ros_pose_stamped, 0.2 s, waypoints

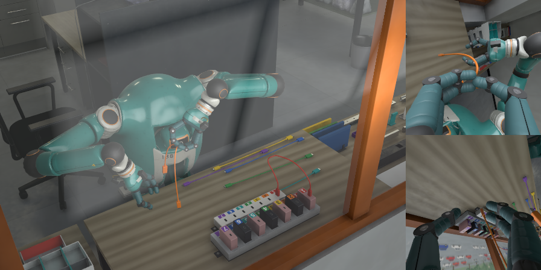R 409 -243 183, 9 41 -91, -75 63 21, 46, tips 0 -32 146, 12 31 146, -12 31 146. L 391 -121 333, 0 -71 -71, -31 -67 67, 0, tips 0 7 130, 12 -4 131, -12 -3 130. Base. Camera 1543 -698 1233, -72 42 -55, 53 85 -4
right_pose: {position: {x: 0.4095, y: -0.2434, z: 0.1832}, orientation: {x: -0.393, y: 0.894, z: 0.175, w: 0.128}}
right_gripper: {position: 0.0455}
right_thumb: {thumb_x: 0.0000, thumb_y: -0.0318, thumb_z: 0.1458}
right_index: {index_x: 0.0115, index_y: 0.0309, index_z: 0.1465}
right_middle: {middle_x: -0.0115, middle_y: 0.0307, middle_z: 0.1465}
left_pose: {position: {x: 0.3911, y: -0.1215, z: 0.3332}, orientation: {x: 0.913, y: -0.144, z: 0.060, w: 0.377}}
left_gripper: {position: 0.0000}
left_thumb: {thumb_x: 0.0000, thumb_y: 0.0070, thumb_z: 0.1295}
left_index: {index_x: 0.0115, index_y: -0.0036, index_z: 0.1308}
left_middle: {middle_x: -0.0115, middle_y: -0.0031, middle_z: 0.1304}
base: {forward: 0.0000, left: 0.0000, turn_left: 0.000}

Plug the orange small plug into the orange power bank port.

right_pose: {position: {x: 0.4096, y: -0.2433, z: 0.1831}, orientation: {x: -0.389, y: 0.896, z: 0.175, w: 0.129}}
right_gripper: {position: 0.0449}
right_thumb: {thumb_x: 0.0000, thumb_y: -0.0321, thumb_z: 0.1454}
right_index: {index_x: 0.0115, index_y: 0.0310, index_z: 0.1464}
right_middle: {middle_x: -0.0115, middle_y: 0.0306, middle_z: 0.1464}
left_pose: {position: {x: 0.3913, y: -0.1212, z: 0.3328}, orientation: {x: 0.912, y: -0.148, z: 0.058, w: 0.378}}
left_thumb: {thumb_x: 0.0000, thumb_y: -0.0049, thumb_z: 0.1209}
left_index: {index_x: 0.0115, index_y: 0.0069, index_z: 0.1244}
left_middle: {middle_x: -0.0115, middle_y: 0.0064, middle_z: 0.1241}
base: {forward: 0.0001, left: -0.0005, turn_left: 0.000}
